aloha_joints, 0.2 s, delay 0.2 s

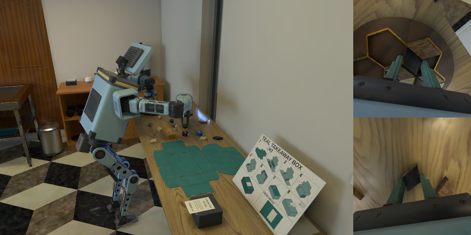R joints 119 57 -99 109 -91 83 -32, 479 -290 22, 0 0 -100, -100 9 0, 35. L joints 107 49 -81 121 86 -95 -2, 427 208 40, -1 1 -100, 95 30 0, 43. Torso joints 410. Base. Camera -517 -1827 880, 47 79 -40, 86 -51 0
[1.862, 0.863, -1.417, 2.110, 1.494, -1.658, -0.033, 0.39, 2.072, 0.988, -1.722, 1.907, -1.588, 1.457, -0.558, 0.32, 0.410, 0.000, 0.000, 0.000]

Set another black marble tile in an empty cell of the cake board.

[1.874, 0.863, -1.406, 2.112, 1.511, -1.672, -0.031, 0.39, 2.095, 0.992, -1.702, 1.912, -1.565, 1.490, -0.557, 0.23, 0.410, 0.000, 0.000, 0.000]
